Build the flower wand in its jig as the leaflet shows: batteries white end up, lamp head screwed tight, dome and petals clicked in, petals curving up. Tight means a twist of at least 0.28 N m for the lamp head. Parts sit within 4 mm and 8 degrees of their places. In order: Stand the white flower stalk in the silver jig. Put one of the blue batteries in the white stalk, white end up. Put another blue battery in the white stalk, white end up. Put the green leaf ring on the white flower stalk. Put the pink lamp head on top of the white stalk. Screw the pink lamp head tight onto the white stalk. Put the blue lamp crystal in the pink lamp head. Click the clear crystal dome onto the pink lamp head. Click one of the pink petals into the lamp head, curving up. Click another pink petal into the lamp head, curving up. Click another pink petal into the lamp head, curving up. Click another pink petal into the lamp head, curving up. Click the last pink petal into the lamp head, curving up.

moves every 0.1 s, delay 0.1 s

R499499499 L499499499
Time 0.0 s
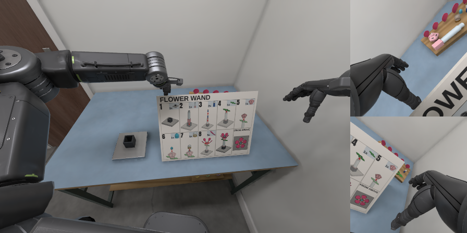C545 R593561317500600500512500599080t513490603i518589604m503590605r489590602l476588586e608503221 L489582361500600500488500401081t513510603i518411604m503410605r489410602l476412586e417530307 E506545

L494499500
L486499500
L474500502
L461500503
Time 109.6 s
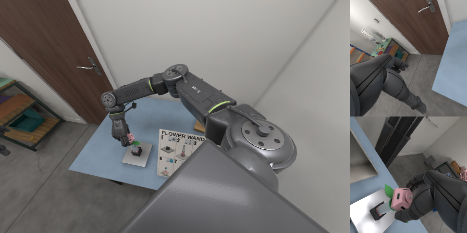C551 R440633319500600500521500402055t513505604i520574606m505572605r492533555l482533550e501564338 L372580290500600500569500428081t513510603i518411604m503410605r489410602l476412586e383531196 E456551

R501501499500515500500t500505500i500497500m500495500
R502500499501528501500t500499500i500497500m500495500
R501500500501546501500t500503500i500500499m500499500e535496514
R501500500500559501500t501510500i500498500m500497499r499501499l500500499
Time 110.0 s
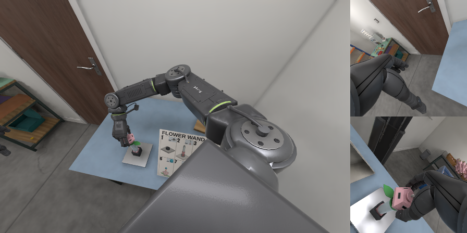C551 R440633319500600501502501400052t512506604i520572606m505568606r492533555l482533550e504564340 L372580290500600500569500428081t513510603i518411604m503410605r489410602l476412586e383531196 E456551

R501500501500569501500t502518499i499495500m500494499r500500497l500500498e546485515
R501499501499570501500t503518498i499493500m500493498l501500498
R500499500499562501500t503517498i499490500m500491498r500500498l501500498e522469507
R500499499499551502500m500490498r500500498l501501498
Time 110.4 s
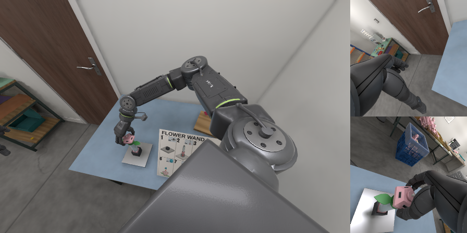C551 R439633320502600502425503433049t513510605i520573605m505569605r492533553l483533548e520557345 L372580290500600500569500428081t513510603i518411604m503410605r489410602l476412586e382531197 E456551

R501499499499542502500r500500498l500500498e498465500
R502499498499539501500t501516498r500500498l500500498
R502500497499543500500
R501499498500550501500r500500498l500500498
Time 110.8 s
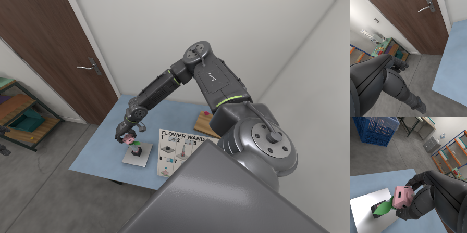C551 R440633319502600501403502476048t512509605i521572606m504568605r492533550l482533545e522550346 L372580290500600500569500428081t513510603i518411604m503410605r489410602l476412586e383531197 E456551

R500499501501558502500
R500499503502566502500e494543495
R499499502501565502500t503517498i498491499m501491498r499501499l500501499
R499499501501557502500e472522492
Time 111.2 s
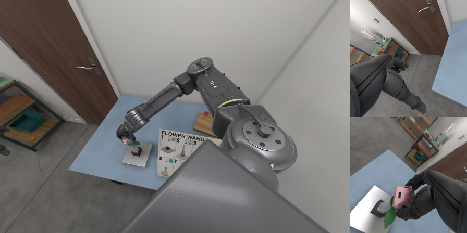C551 R439633320501600500410501544048t512509605i521572606m505568605r492534549l482533544e522564344 L371580290500600500569500428081t513510603i518411604m503410605r489410602l476412586e382531196 E456551

R500499500501540501500t501509499i499495500m500496499e473509493
R501499500501523500500t499500500i501500500m499500500r501499501l500499500e479497496
Rt500499500i500501500m500501500
R502498500t500499500i500502500m500502500
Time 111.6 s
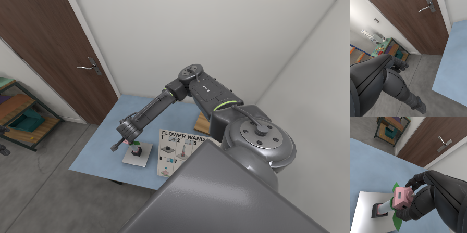C551 R439634320500600500431500573051t511507604i521573605m504569605r492533549l482533544e516565343 L372580290500600500569500428081t513510603i518411604m503410605r489410602l476412586e383531197 E456551

R502496500t501499500i500503500m500502500
R501493500t501498500i500503500m500503500
R501491500501494500500t501494500i499506500m500507500r500500501l500500501
R500492499500482500500i499504500r499500502l500500504
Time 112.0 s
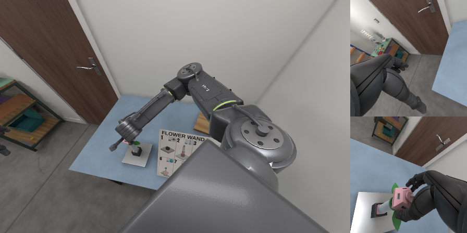C551 R439632320501600500431500572058t512504604i521577605m504573605r493533549l482533544e516564343 L372580290500600500569500428081t513510603i518411604m503410605r489410602l476412586e383531197 E456551

R501494499500466500500t500497500i499501500m501505500r499500504e520484506
R501497499500449500500t500499500m501502500e525477507
R502498498499439500500i500498500
R502499498499435500500i500499500r500500502l500500501
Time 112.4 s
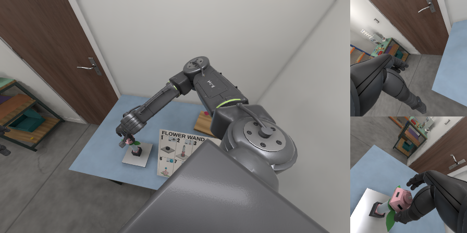C551 R439631319502600501405502530064t513501604i520578605m505578605r492533553l482533547e523558345 L372580290500600500569500428081t513510603i518411604m503410605r489410602l476412586e382531197 E456551

R502499498498438500500l500500501
R500497500499449501500l501500501e480455495
R498496503500459502500r500501501l501500501
R497496502500466502500l500500501
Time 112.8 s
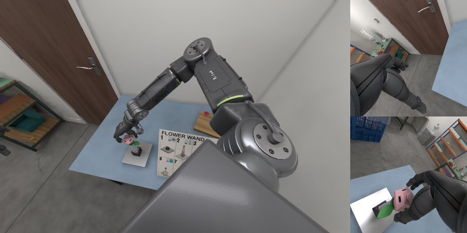C551 R440631319502600501406502467064t513501604i520578605m505578605r492533555l482533549e520544345 L372580290500600500569500428081t513510603i518411604m503410605r489410602l476412586e383531197 E456551

R499498500499466502500l500500501
R502499498499455501500l500500501
R503499499499443500500e488539497
R502499498499433500500
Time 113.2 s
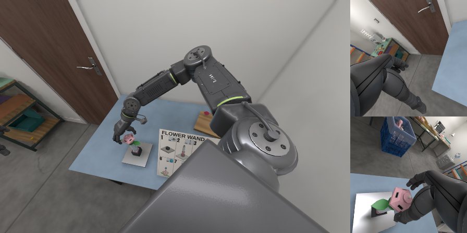C551 R439630319501600502433502426064t513501604i520578605m505578605r492534555l482533550e519555345 L372579290500600500569500428081t513510603i518411604m503410605r489410602l476412586e382531196 E456551

R501498497498430500500e455522486
R500498497498439500500
R501499498499451500500e458504485
R502500498500469500500
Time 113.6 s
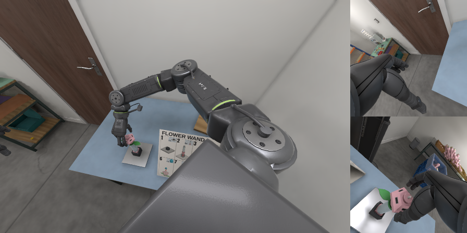C551 R440631319500600500498500400064t513501604i520578605m505578605r492534555l482533550e507562341 L372581290500600500569500428081t513510603i518411604m503410605r489410602l476412586e383531197 E456551

hold
R502499500
hold
hold
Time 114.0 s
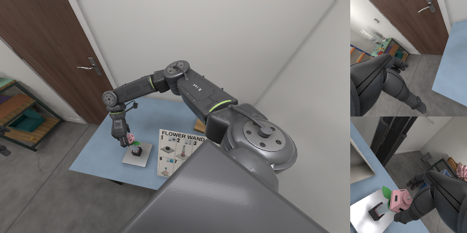C551 R440631319500600500512500401064t513501604i520578605m505578605r492534555l482533550e503561340 L372580290500600500569500428081t513510603i518411604m503410605r489410602l476412586e383531196 E456551

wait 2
Re499507499
Re501514499
R501503500500496500500t500505500i500495500m500495500
R501509500500489500500e489510493
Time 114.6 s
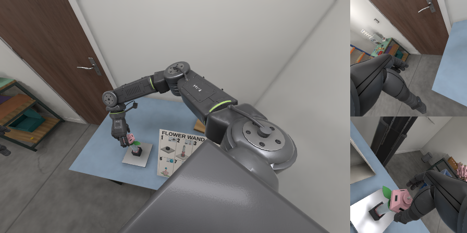C551 R440631319500600500512500401064t513501604i520578605m505578605r492534555l482533550e504563340 L372580290500600500569500428081t513510603i518411604m503410605r489410602l476412586e383531197 E456551

R501510500500489500500t500505500i500495500m500495500e484503493
R501507499500495500500t500505500i500495500m500495500
R501503499500508500500t500505500i500495500m500495500
R501500499500521500500t500499500i500499500m500495500
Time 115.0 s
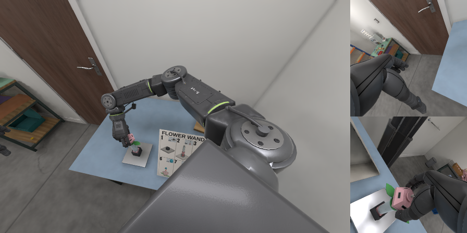C551 R440633319500600500522500402053t513506604i520572605m505572605r492534555l482533550e501565338 L372580290500600500569500428081t513510603i518411604m503410605r489410602l476412586e383531196 E456551

R501500500500537500500t500499500i500501500m500495500e528499511
R501500500500553501500t501507500i499497500m500498500
R501500501500565501500t502515499i499494500m500497499r500500498l500500498e546489516
R501500501500571501500t502520498i499490499m500495498l501500498
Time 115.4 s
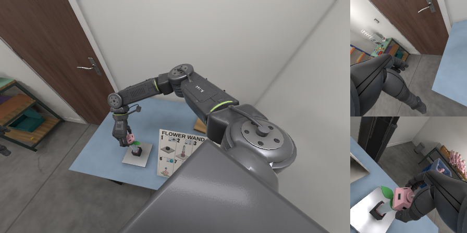C551 R439634319500600501476501403051t512506604i521571605m505568606r492534555l482533550e513563343 L372580290500600500569500428081t513510603i518411604m503410605r489410602l476412586e383531197 E456551

R501499500500566501500t502518498m500493498r500500497e531470510
R500499499499554502500i498488499m500491498l501500498
R500499499499543502500r500500498
R501499500499537501500m500492499r500500498l500500498e495469499
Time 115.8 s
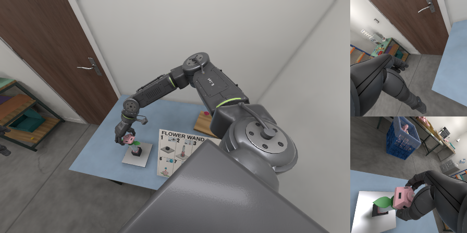C551 R439634320501600501418501443049t512508604i521571605m505569605r492534552l483533547e520552345 L371580290500600500569500428081t513510603i518411604m503410605r489410602l476412586e382531197 E456551

R502499498499536500500
R502500497499541500500r500500498l500500498
R501500499500548501500
R500499502501557502500t503517498r500500498l500501498e510544499
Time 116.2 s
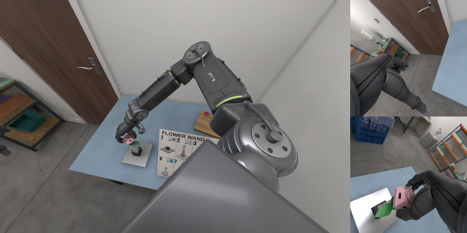C551 R440634319502600500403502477049t512508604i521571605m505568605r492534550l482533545e522550345 L372580290500600500569500428081t513510603i518411604m503410605r489410602l476412586e383531197 E456551

R500499503502565502500
R500499502502564502500
R500499501501556501500r500501499l500501499e473523492
R500499500501540501500t501509500i499494500m500496500e472509493
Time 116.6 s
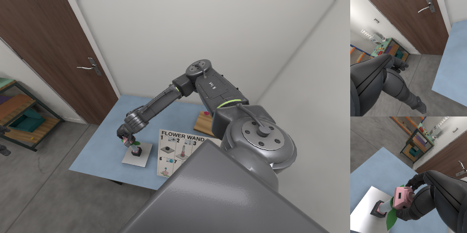C551 R439634320501600500410501544049t513508604i521571605m505568605r492533549l482534544e522564344 L371580290500600500569500428081t513510603i518411604m503410605r489410602l476412586e382531197 E456551

R501500500501523500500t499500500i500501500m500500499r500500501l500500501
Rt500499500m500501500r500499501l500499501e487495498
R502498500t501499500i500502500m500502500
R501496500t501499500i500502500m500502500
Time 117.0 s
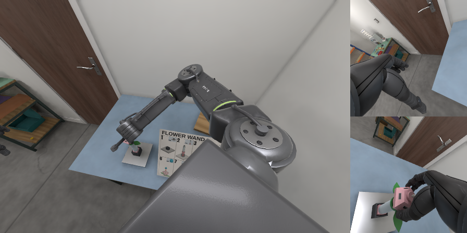C551 R439634320500600500431500573052t511506604i521572605m505570605r492533549l482534544e515565343 L372580290500600500569500428081t513510603i518411604m503410605r489410602l476412586e383531197 E456551

R501492500t501498500i500503500m500503500
R501491499500494500500t501494500i499506500m500507500r500500502l500500501
R501492499500483500500t500495500i499504500r500500503l501498502
R501494499500467500500t500497500i499502500l501499504e520485506
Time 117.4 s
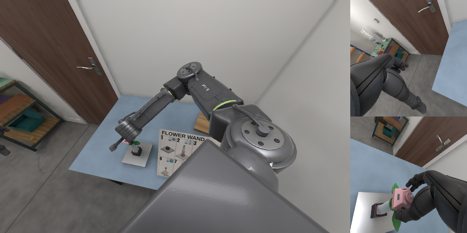C551 R439632320500600500429500571061t513502604i521577605m505575605r492533550l482534545e517563344 L372580290500600500569500428081t513510603i518411604m503410605r489410602l476412586e383531197 E456551

R501497499500449500500e526479507
R502499499499438500500r500500502
R503500498499433500500l500500502e507458503 Le500500502
R502498498499438501500r500500502e486446497
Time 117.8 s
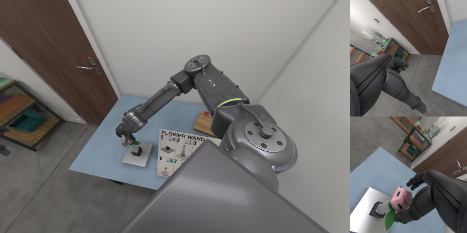C551 R439631319502600501402502520064t512501604i520578605m505577605r492533553l482533548e523554346 L372580290500600500569500428081t513510603i518411604m503410605r489410602l476412586e382531197 E456551

R500496500499449502500e475449493
R498496503500461502500r500500501l500500501e482476495
R497497503500468502500r500500501e497508500
R499498501500469501500
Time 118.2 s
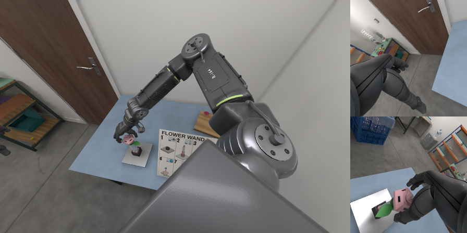C551 R440631319501600501407501462064t512501604i520578605m505577605r492533554l482533550e518544345 L372580290500600500569500428081t513510603i518411604m503410605r489410602l476412586e383531197 E456551

R502499499499460500500r500501501
R503499499499446500500
R503499498498435500500e475537493
R501498497498430501500
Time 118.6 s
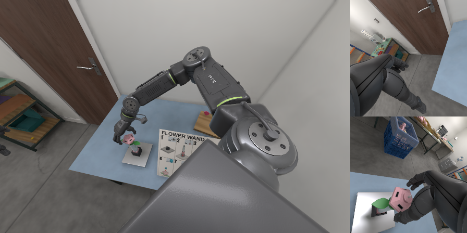C551 R439631319501600502437502422064t512501604i520578605m505577605r492534555l482533550e517558344 L371580290500600500569500428081t513510603i518411604m503410605r489410602l476412586e382531196 E456551

R500498497498437501500e454515485
R500498497499448500500e456505484
R501499498500466500500
R502500499501482500500
